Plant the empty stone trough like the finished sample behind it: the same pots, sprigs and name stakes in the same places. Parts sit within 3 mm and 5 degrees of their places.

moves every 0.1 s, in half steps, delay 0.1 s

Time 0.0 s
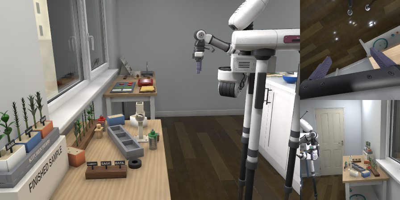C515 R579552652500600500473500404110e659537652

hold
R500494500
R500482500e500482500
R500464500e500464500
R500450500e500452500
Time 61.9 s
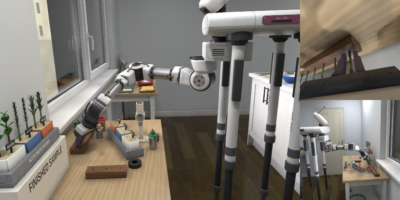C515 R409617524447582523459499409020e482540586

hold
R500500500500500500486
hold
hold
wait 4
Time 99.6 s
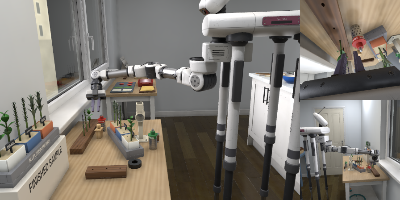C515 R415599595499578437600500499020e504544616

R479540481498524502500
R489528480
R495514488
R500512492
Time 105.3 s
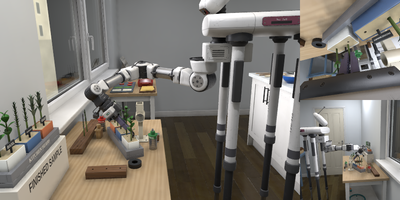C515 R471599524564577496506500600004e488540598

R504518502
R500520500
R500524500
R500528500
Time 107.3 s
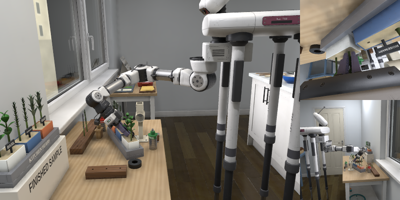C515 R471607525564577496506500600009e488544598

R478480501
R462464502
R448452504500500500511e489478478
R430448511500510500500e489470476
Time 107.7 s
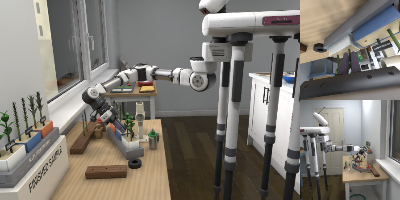C515 R465602525564577496506500600009e487543596

R419452522500526500500e495478488
R414464536500544502500e506488508
R414478552500558502500e517498527
R423490566500566504500e526498543
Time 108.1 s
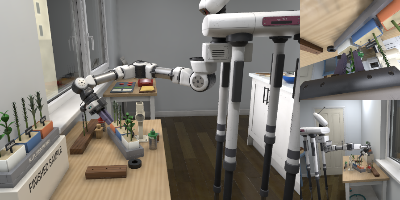C515 R449593531561577481529500596020e486539594

R433496575502568504500e534496552
R446500583502568504500e545498562
R452504590502568504500e551502566
R458508598502568502500e553502564
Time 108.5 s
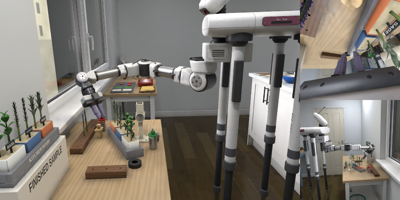C515 R435592547543579456571501571020e493538604

R459510600504566502500e557498557
R454514598504566502500e550498548
R448520592504568502500e542500538
R438530581504570502500
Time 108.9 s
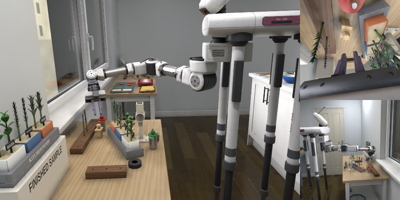C515 R426594568517580443596501529020e504538616

R431538565504566502500
R434542539504554500500
R447544512502540500500e488512493
R468540491502522500500e492512492
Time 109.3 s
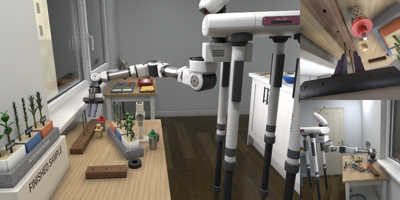C515 R411603580490581443599500483020e507542619

R485530487e494514494
R495518488e498508496
hold
hold
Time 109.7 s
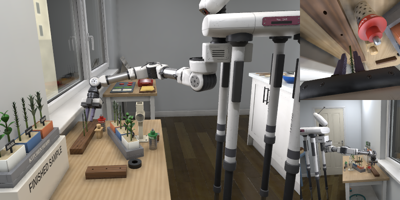C515 R409607578488582444598500479020e505544618

hold
R502512490500500500500
R501526480
R499536474
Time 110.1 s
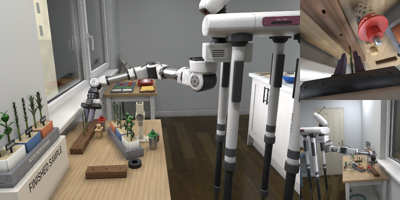C515 R409609576488582444598501479020e505544618

R495534476
R495528480
R497522486e494508494
R498512492e498498496
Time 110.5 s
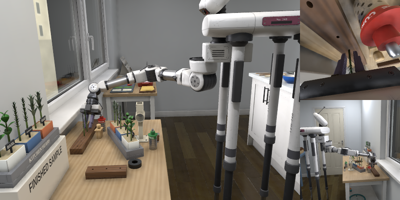C515 R409615572488582444598500479020e504548616

hold
hold
hold
R500500500500502500487
hold
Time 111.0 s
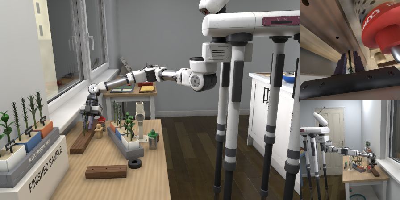C515 R408616571488582444598501479020e503548616

R500500500500500500500
hold
R500500500
R500500500500500500497
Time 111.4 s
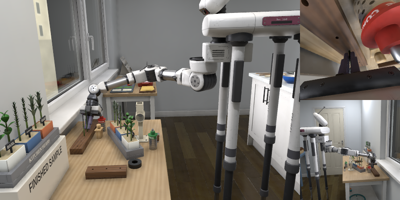C515 R408616571487582444598500479005e503548616

hold
hold
R500500500500500500509
hold
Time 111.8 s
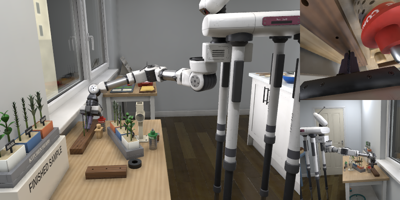C515 R408616571487582444598500479003e503548616

hold
hold
hold
hold
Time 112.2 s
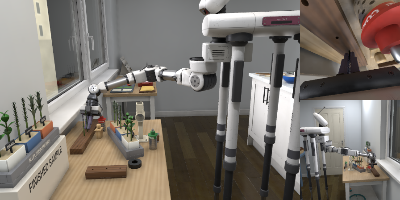C515 R408616571487582444598500479004e503548616

R500490500500500500507
R500478500
R500462500
R502454500500498500500
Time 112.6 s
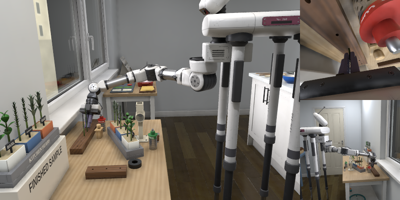C515 R408613571487582444598501479004e504547616

R510450494500488500500e498472498
R517452483498474500500
R533458468498456500500
R544464458500440500500e475490475
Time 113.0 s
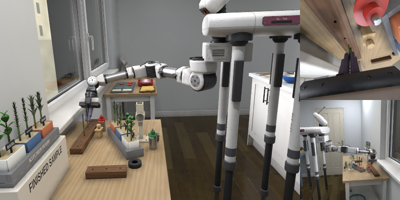C515 R411603569494581442600501491004e503542616

R554470451500432500500e473488471
R560476449500430498500e473490469
R566482449500430498500e477492473
R568484451500430500500e477492475
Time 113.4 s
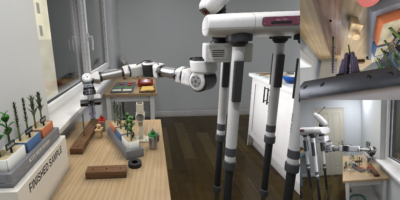C515 R423597559522582446592501539004e498540611

R572490453500430500500e481488477
R572492455500430500500
R572494457500432500500
R572496459500432500500e485488479
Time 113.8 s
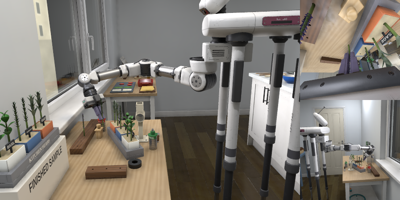C515 R438595549545582464561501579004e494538606

R572498463500430498500e485486477
R571498467502430498500e485490477
R567498473500432500500e487484479
R563500477500434500500e489464474
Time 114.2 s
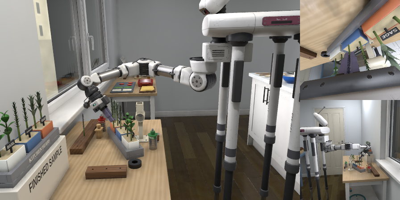C515 R453595541556582491515501599004e491536602

R551502484500442500500e489466474
R537506486500456500500e491482480
R522510493500474500500
R510512498500488498500
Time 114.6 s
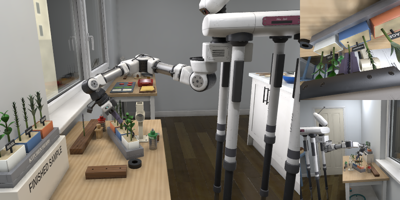C515 R463596538555582513477501597004e489530597

hold
R500504500500500500500
hold
hold
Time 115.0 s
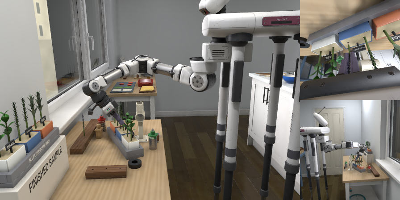C515 R463597538556582514474501597004e489531596

R502504500
R504512502
R502518502
R500520500
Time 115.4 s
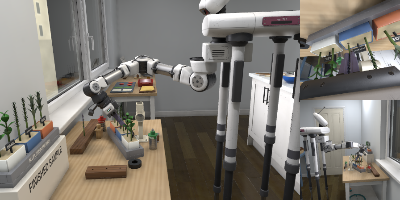C515 R464599538555582514474501597004e489532597

R500524500
R500528500e496510496
R500524500
R500518500
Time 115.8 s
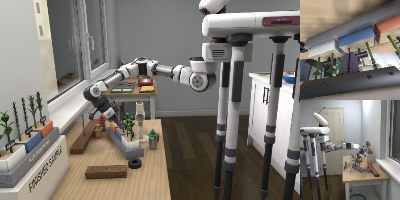C515 R464604538556582514474501597004e488535597

hold
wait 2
R500500498500500500510
R500500500500500500505
R500500500
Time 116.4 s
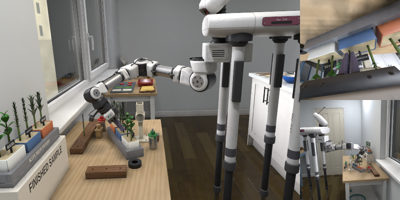C515 R464606538555582514474501597004e488536596

hold
hold
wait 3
R492490498
R482478495
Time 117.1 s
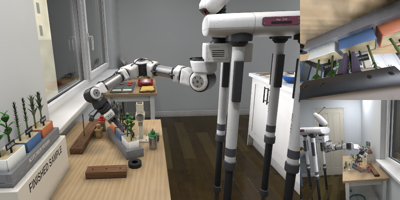C515 R464606538555582514474501597008e488536597

R465462490
R455448484500500502540e487474469
R455436474500508504540e489470468
R460430460498518508540e493466472
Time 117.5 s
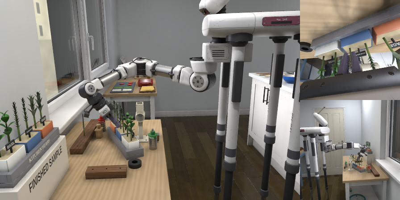C515 R457598536555582514475501597008e486533592

R469426441497532514540e499460480
R477422427499542520540e505450484
R484422419501548522537e509446486
R490424414501552524500e511442483
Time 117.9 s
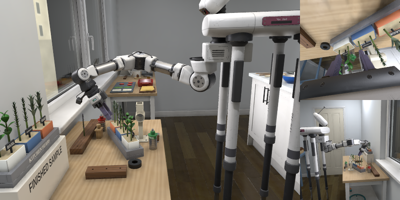C515 R450583524549587502495500600057e485524587

R494428412503552524500e509454484
R494428412505554524500e501478482
R496428414507554522500e491496474
R496430416509554520500e488490462
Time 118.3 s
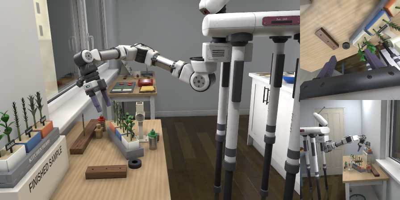C515 R449567506531594489532500595080e487515583

R497434424509552516500e488484455
R495440434509548514500e494478454
R496458454506534510500e496482462
R497474472504522506500e497490474
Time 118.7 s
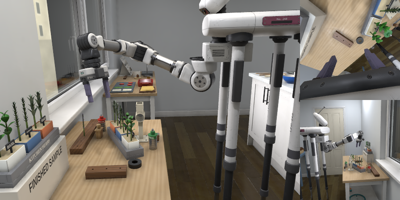C515 R448553490515598487565501576080e484512575

R499488486
R500496496500504500500
hold
hold
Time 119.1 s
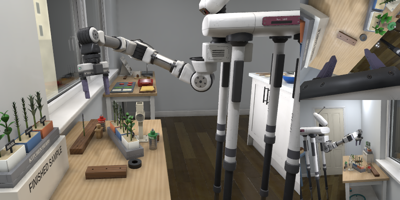C515 R448549486511599488572501569080e484511571

hold
hold
hold
hold
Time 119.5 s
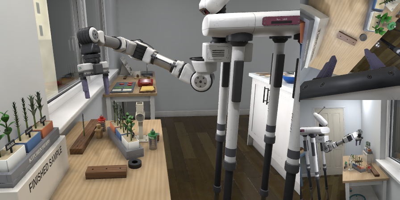C515 R448549486511599487572501569080e484511571

hold
hold
hold
hold
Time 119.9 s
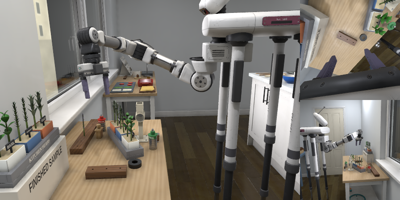C515 R448549487511599487572501569080e484511571

done
